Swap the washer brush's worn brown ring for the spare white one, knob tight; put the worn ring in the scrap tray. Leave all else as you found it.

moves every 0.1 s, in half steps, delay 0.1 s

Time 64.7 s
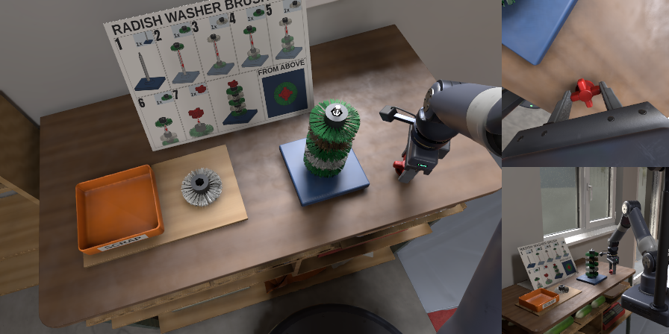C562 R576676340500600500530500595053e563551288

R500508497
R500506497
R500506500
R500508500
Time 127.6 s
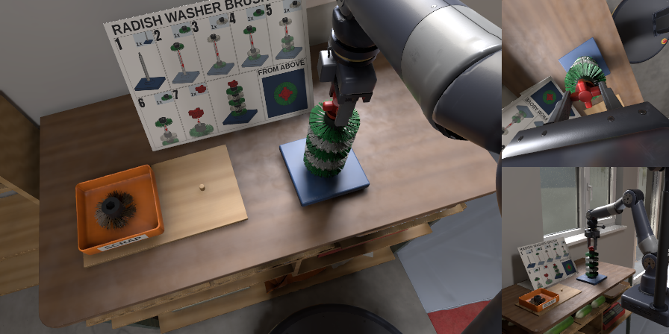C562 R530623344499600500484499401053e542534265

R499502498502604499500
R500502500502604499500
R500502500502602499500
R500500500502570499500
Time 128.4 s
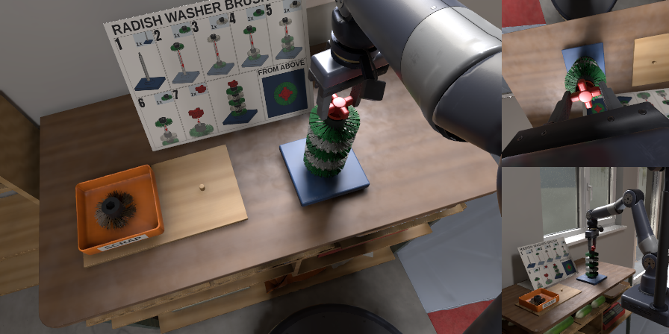C562 R530623344499600500408499460053e542534265

hold
hold
hold
R502500499500484500500
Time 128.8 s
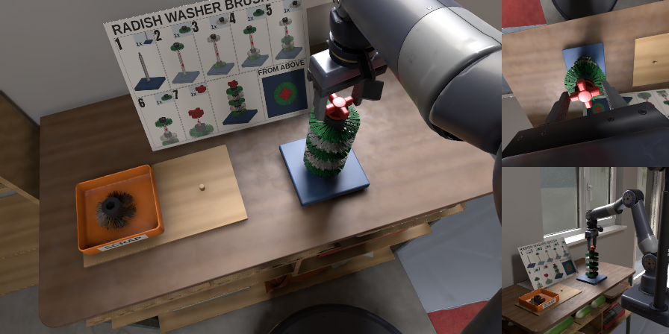C562 R530624344500600500408500460063e542534265

R502500499500444500500
R502498499500410500500
R502498499500396500500
R502498499500396500500
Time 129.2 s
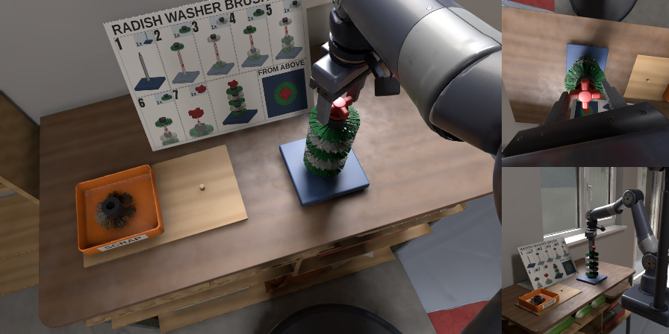C562 R530624344500600500436500423063e542534265

R502500499500394500500
R502498499500396500500
R502498499500394500500
R500498497499396498500
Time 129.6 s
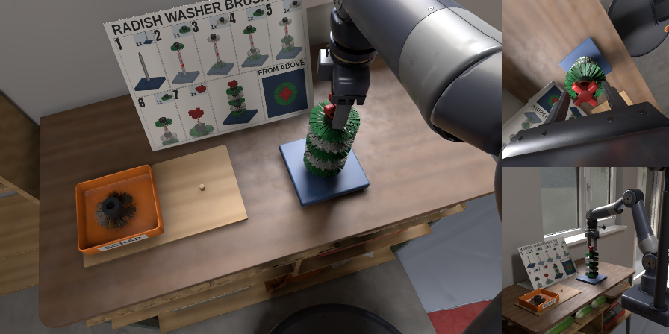C562 R530623344500600500510500400063e542534265

R500500497499396498500
R500500500500394500500
R502498499498394501500
R502498499499394498500
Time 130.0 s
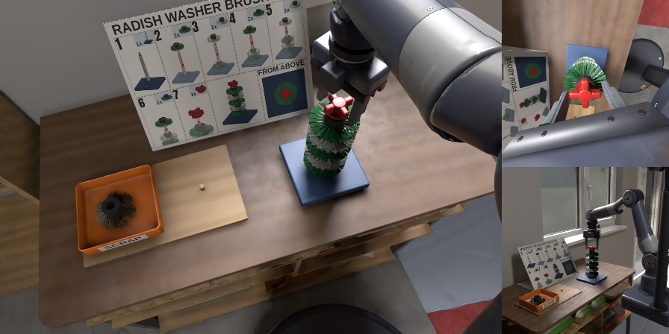C562 R530624344500600500577500437063e542534265

R502498499500394500500
R500500497500394500500
R502500499500396500500
R500498500499394498500
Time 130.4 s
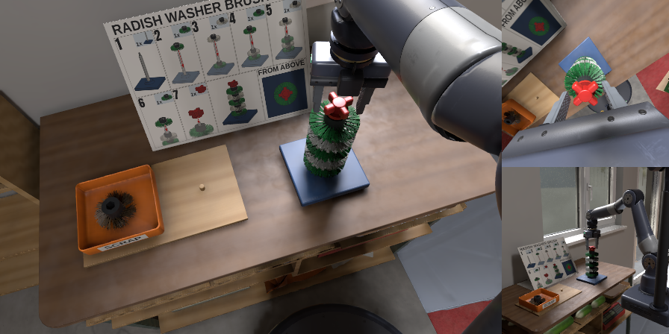C562 R530623344500600500600500500063e542534265

R502498499499394498500
R500500497500396500500
R502500499500396500500
R502498499500394500500
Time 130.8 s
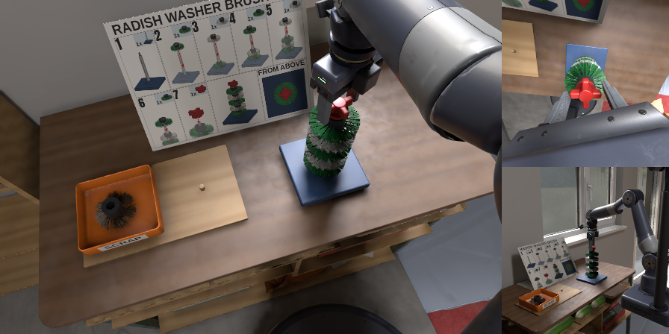C562 R530624344500600500563500577063e542534265

R502498499500396500500
R500498497500394500500
R502498499499396498500
R502498499499412498500
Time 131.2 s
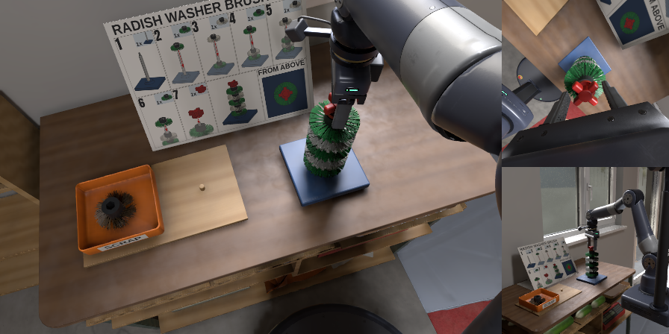C562 R530623344500600500490500599063e542534265

R502500499500452500500
R500500497
hold
hold
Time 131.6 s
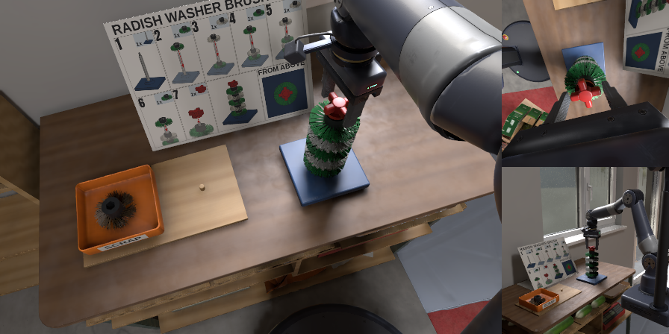C562 R530623344500600500460500591063e542534265

R502498499500500500477
hold
hold
hold
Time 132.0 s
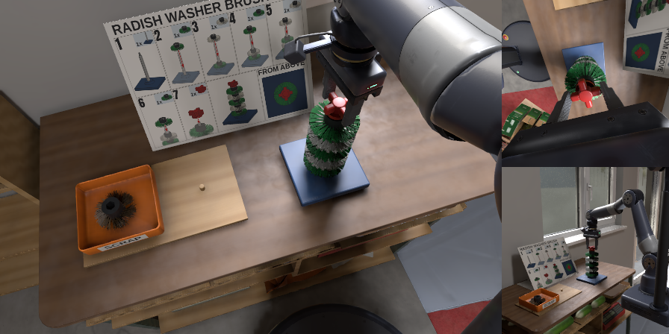C562 R530623344500600500459500591054e542534265

R502500499500504500500
R502500499500536500500
R502500499501576502500
R502500499501600502500
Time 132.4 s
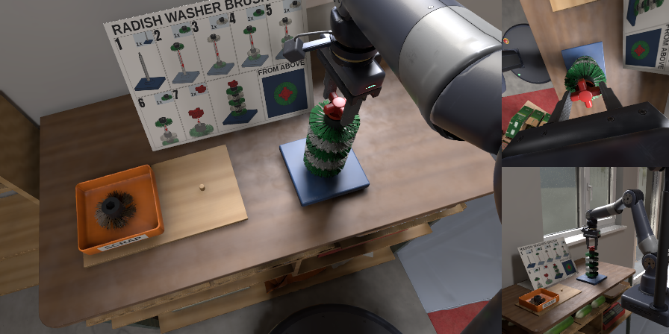C562 R530623344500600500477500597053e542534265

R502500499503604500500
R502500499503606500500
R502500499503606500500
R502500499503604500500
